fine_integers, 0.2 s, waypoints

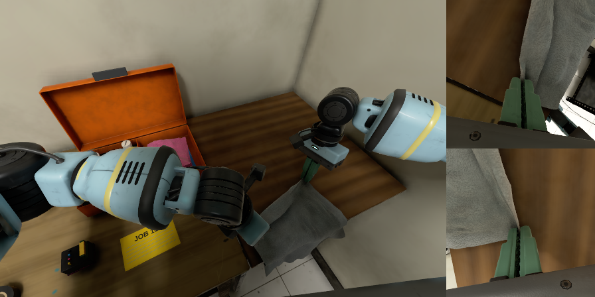R 475 -269 842, -20 9 -98, 87 47 -13, 2. L 357 -91 844, 11 -36 -93, -83 -54 11, 2. Base. Head -6 49. Camera 192 -8 1307, 66 -7 -75, -10 -100 0
47549,-26890,84239,-15103,-25040,327,242,35719,-9114,84398,25147,-13315,3939,230,0,0,0,-994,8495

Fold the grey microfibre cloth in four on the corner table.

49738,-25099,84239,-15069,-25092,268,314,37809,-8317,84398,24799,-13231,3854,305,-4,-8,-2,-1069,8478
